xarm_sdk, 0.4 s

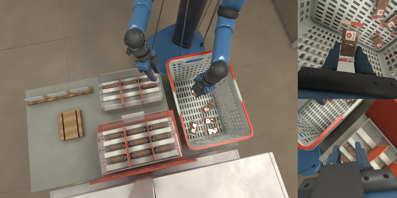R 501 52 328, 9 47 -88, 98 9 15, 36. L 429 260 188, 21 -14 -97, 53 85 -1, 35. Base. Camera 828 198 1210, -23 -13 -96, -48 88 0
right.set_servo_cartesian([500.9, 51.9, 328.5, 170.2, -27.2, 99.7])
right.set_gripper_position(328)
left.set_servo_cartesian([429.3, 260.0, 188.3, -179.5, 14.5, 148.0])
left.set_gripper_position(318)
base.move(0.0, 0.0, 0.0)

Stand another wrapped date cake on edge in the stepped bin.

right.set_servo_cartesian([493.1, 68.7, 344.1, 178.0, -38.1, 84.1])
left.set_servo_cartesian([453.8, 243.1, 233.7, -174.7, 23.9, 162.0])
left.set_gripper_position(314)
base.move(-0.1, 0.0, 0.0)
